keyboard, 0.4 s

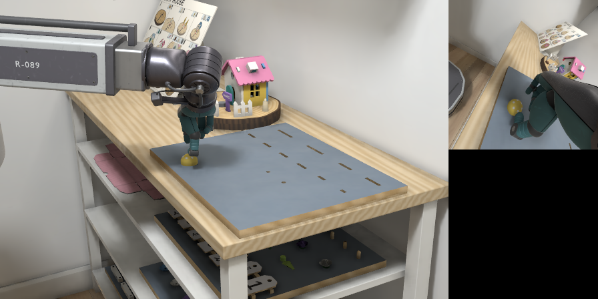R -86 460 1200, -2 100 2, -19 -3 98, 24, tips 16 18 106, 16 78 105, 6 37 87, -8 32 78, -18 32 70. Base. Camera 505, -1 36 93, 100 3 0

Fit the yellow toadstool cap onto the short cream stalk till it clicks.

> a1 f7 s1 x1
